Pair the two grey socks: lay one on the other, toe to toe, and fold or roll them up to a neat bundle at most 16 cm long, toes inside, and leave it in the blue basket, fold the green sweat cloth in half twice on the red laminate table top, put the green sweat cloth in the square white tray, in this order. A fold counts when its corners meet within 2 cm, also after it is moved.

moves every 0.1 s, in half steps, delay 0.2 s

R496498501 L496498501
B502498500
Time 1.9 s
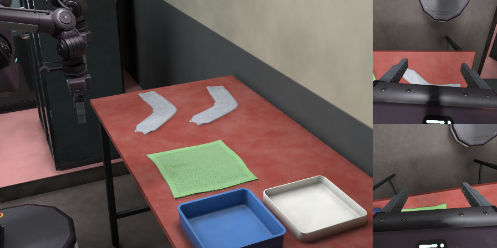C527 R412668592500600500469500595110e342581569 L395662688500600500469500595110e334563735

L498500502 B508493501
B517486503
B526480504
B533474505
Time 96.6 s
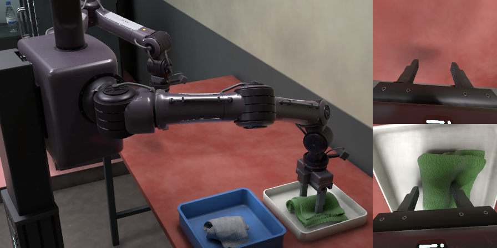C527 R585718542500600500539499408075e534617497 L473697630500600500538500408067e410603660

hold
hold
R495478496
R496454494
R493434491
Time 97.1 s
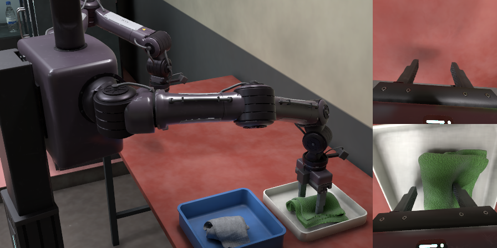C527 R585718542501600499539499408076e534617497 L473697630500600500538500408067e410603660

R482424485502500501504
R467416474
R452418460499500502509
R441426450
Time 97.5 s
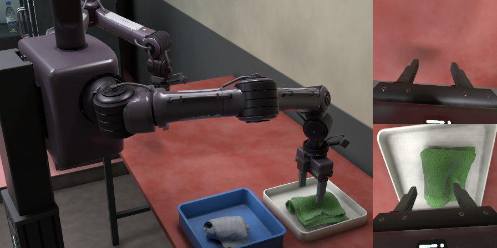C527 R584706541500600500539500408075e534610490 L473697630500600500538500408067e410603660

R434434445500500500515e479464421
R439448449e476462435
R449466459e480472455
R468484476e489488477
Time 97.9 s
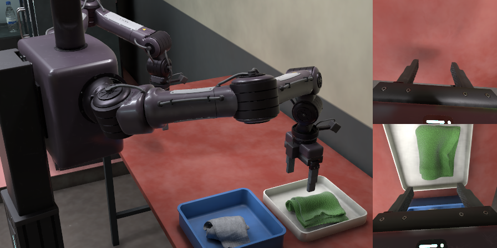C527 R570688530501600500539500408090e529599468 L473697630500600500538500408067e410603660

R488494492e499500497
hold
hold
R520520503500500500467
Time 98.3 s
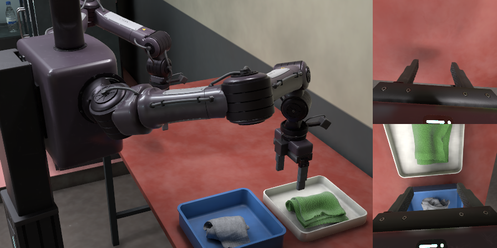C527 R565685525500600500539500408090e527597464 L473697630500600500538500408067e410603660

R543542504500500500460
R555558506499500502460
R559564508500500500460
R557568507
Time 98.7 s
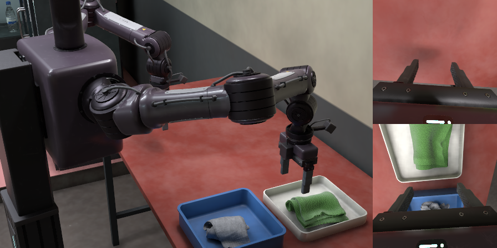C527 R571691526500600500539500408090e530600471 L473697630500600500538500408067e410603660

R552568508501500498460
R547572506501500498460
R539574505501500498460
R525562502501500498463
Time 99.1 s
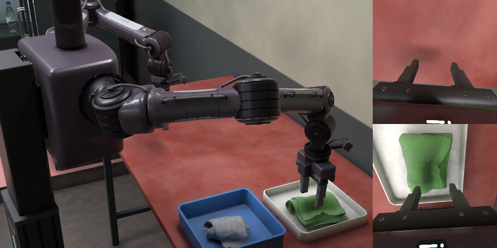C527 R583704528499600500539500408052e533606480 L473697630500600500538500408067e410603660

R513542500
R503520497
R501506492
R501504484
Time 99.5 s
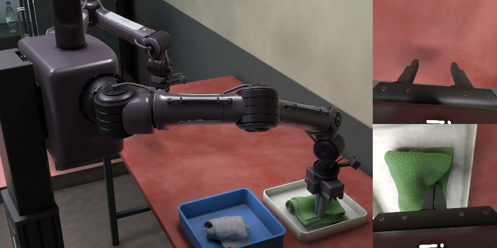C527 R589718529499600500539500408000e534615489 L473697630500600500538500408067e410603660

R506504477
R507504473
R507504475
R502504482
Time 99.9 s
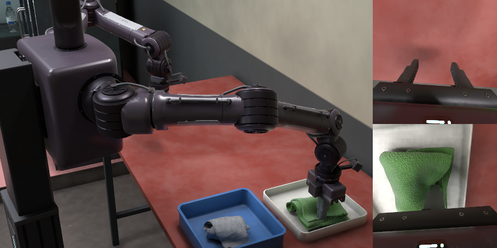C527 R590718526500600500539500408000e534615488 L473697630500600500538500408067e410603660

hold
hold
hold
R498480495
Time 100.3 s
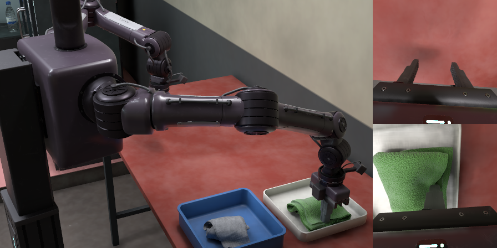C527 R592718524500600501539501408000e534616487 L473697630500600500538500408067e410603660

R496454494
R488432498
R477422500500500500526
R456416504
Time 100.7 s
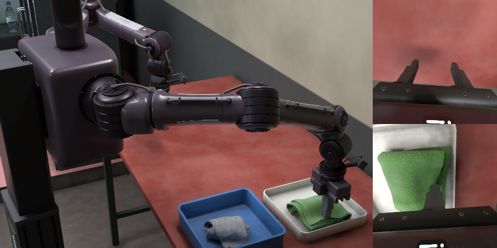C527 R591710523500600500539500408000e534611483 L473697630500600500538500408067e410603660

R437416504499500502540
R420424506499500502540
R413438506500500500540
R420452506500500500540
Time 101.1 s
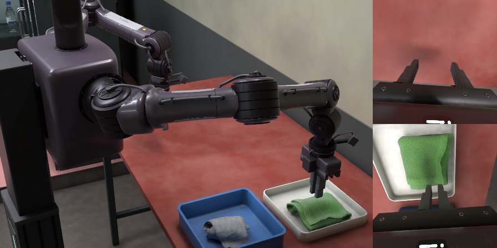C527 R579693524500600500539500408026e530602472 L473697630500600500538500408067e410603660

R435464505499500502540e488480479
R461482503499502502535e494480498
R485494501
hold
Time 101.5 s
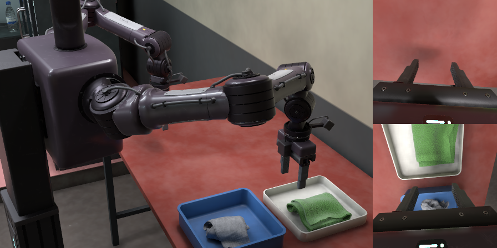C527 R565685525500600500538500408084e527597465 L473697630500600500538500408067e410603660

hold
R511522498508498503483
R522544497515498505465
R530558493518500508500
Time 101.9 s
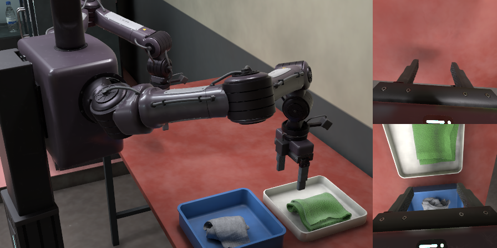C527 R566687526499600502539502408090e527598464 L473697630500600500538500408067e410603660

R534562495522500510460
R532566494523500508460
R529566495521500507460
R524566498515500505469
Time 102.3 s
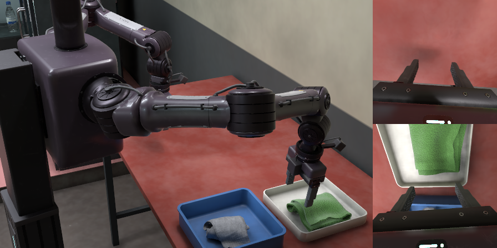C527 R574701525492598517538519410069e528606463 L473697630500600500538500408067e410603660

R520564498508500501500
R511552498
R504536499499500497492
R499520502491500495500
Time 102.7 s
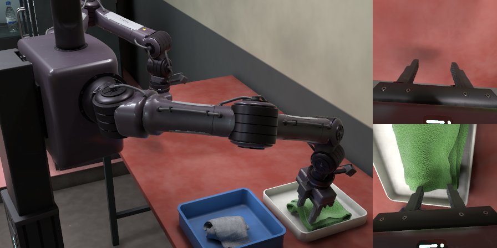C527 R578713524489596524538527411040e530612466 L473697630500600500538500408067e410603660

R497508503482500492505
R495506502476500490500
R496508501474500489500
R495508502478500490500
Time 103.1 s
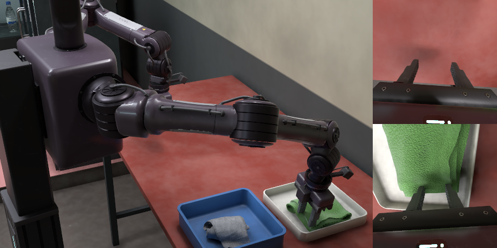C527 R579717524494599516539517409043e531614470 L473697630500600500538500408067e410603660

R496508501481500493500
R496506499489500496500
R496504499496500499503
hold
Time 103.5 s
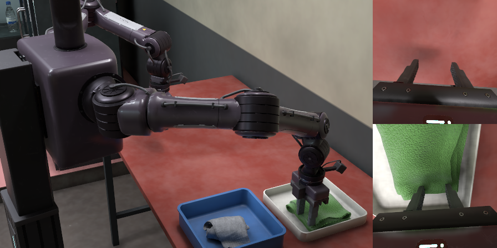C527 R578718525500600501539501408043e533612477 L473697630500600500538500408067e410603660

hold
hold
hold
hold
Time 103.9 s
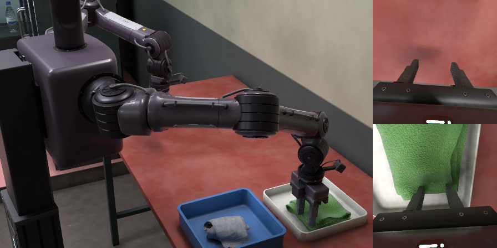C527 R578718525500600501539501408045e533612477 L473697630500600500538500408067e410603660

hold
R496482499
R494456498
R492440497
R492432499500500500512
R483428500
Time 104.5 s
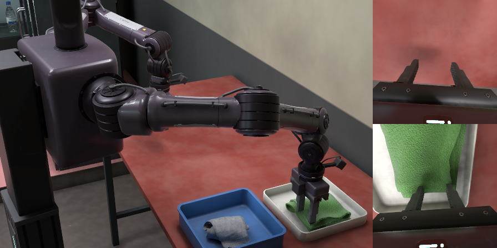C527 R578714525500600500539500408046e532610476 L473697630500600500538500408067e410603660

R472422501498500499528
R462424499
R456428499499500502526
R455442501e489474483
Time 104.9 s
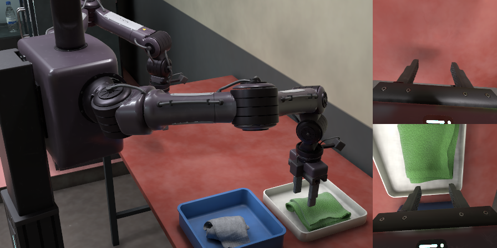C527 R575698525500600500539500408064e530604471 L473697630500600500538500408067e410603660

R461458501
R475478500
R489492500500500500500
hold
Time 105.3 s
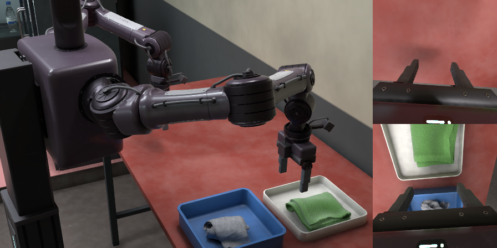C527 R566686525500600500539500408090e527599465 L473697630500600500538500408067e410603660

hold
hold
hold
hold
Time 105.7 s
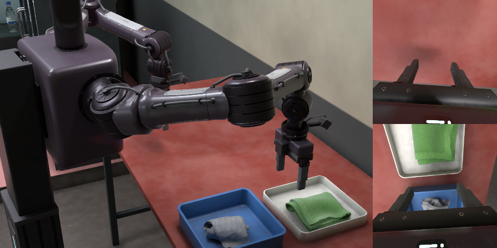C527 R565685526500600500539500408090e527598464 L473697630500600500538500408067e410603660

hold
hold
hold
hold
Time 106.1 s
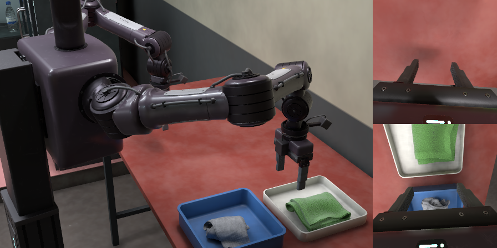C527 R565685526500600500539500408090e527598464 L473697630500600500538500408067e410603660

R498498499
hold
hold
hold
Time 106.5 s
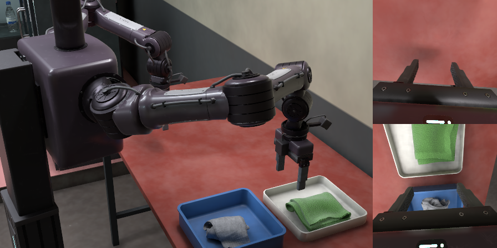C527 R565685526500600500539500408090e527598464 L473697630500600500538500408067e410603660

done
